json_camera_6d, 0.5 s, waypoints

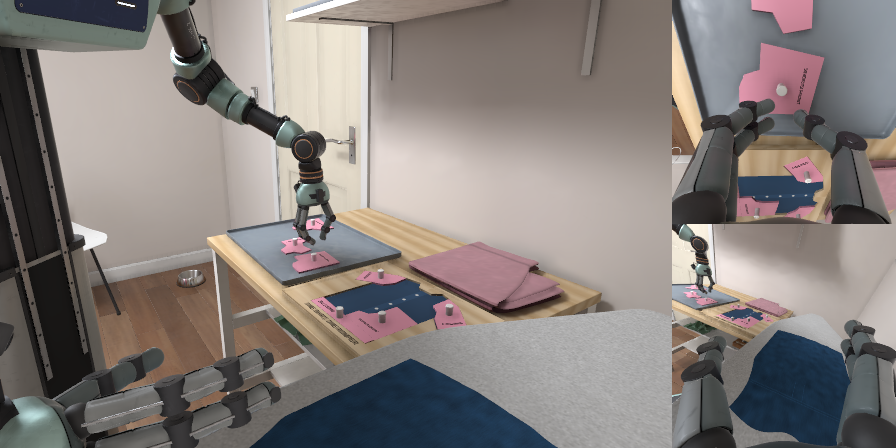R -108 110 333, 64 -17 75, 74 -11 -66, 126, tips 0 -75 146, 12 74 147, -12 74 147. L -51 32 1159, 6 94 32, 84 -22 49, 20, tips 0 19 145, 12 -18 146, -12 -18 146. Base. Camera 457, -1 -95 -30
{"right": {"position": [-0.108, 0.110, 0.333], "rotation": [-0.195, -0.979, -0.056, 0.745, -0.111, -0.658], "gripper": 0.126, "thumb": [0.000, -0.075, 0.146], "index": [0.012, 0.074, 0.147], "middle": [-0.012, 0.074, 0.147]}, "left": {"position": [-0.051, 0.032, 1.159], "rotation": [-0.534, -0.242, 0.810, 0.843, -0.223, 0.489], "gripper": 0.020, "thumb": [0.000, 0.019, 0.145], "index": [0.012, -0.018, 0.146], "middle": [-0.012, -0.018, 0.146]}, "base": [0.000, 0.000, 0.000]}

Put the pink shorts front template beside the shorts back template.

{"right": {"position": [-0.108, 0.110, 0.333], "rotation": [-0.196, -0.979, -0.057, 0.744, -0.111, -0.658], "gripper": 0.126, "thumb": [0.000, -0.075, 0.146], "index": [0.012, 0.074, 0.147], "middle": [-0.012, 0.074, 0.147]}, "left": {"position": [-0.056, 0.037, 1.174], "rotation": [-0.542, -0.239, 0.806, 0.840, -0.172, 0.514], "gripper": 0.020, "thumb": [0.000, 0.019, 0.145], "index": [0.012, -0.018, 0.146], "middle": [-0.012, -0.018, 0.146]}, "base": [0.000, 0.000, 0.000]}
